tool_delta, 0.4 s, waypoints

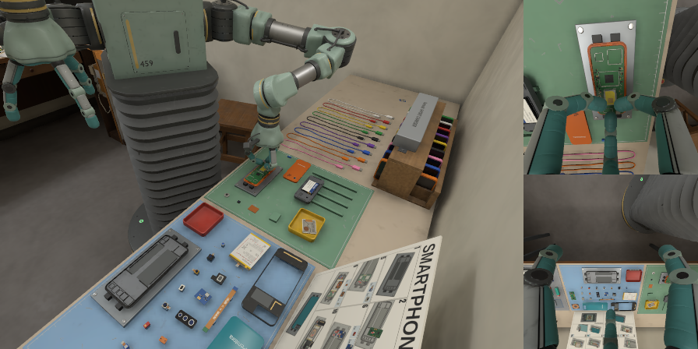R -352 270 485, 0 100 0, 89 0 45, 142, tips 0 -82 147, 71 41 147, -71 41 147. L 44 547 685, 0 100 0, -99 0 13, 13, tips 0 14 132, 13 -7 132, -13 -7 133. Base. Camera 584, 4 65 76, 100 -6 0

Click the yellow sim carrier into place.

R500500500 L500500491500500500487t500493500i494503500m507504500 B500500500
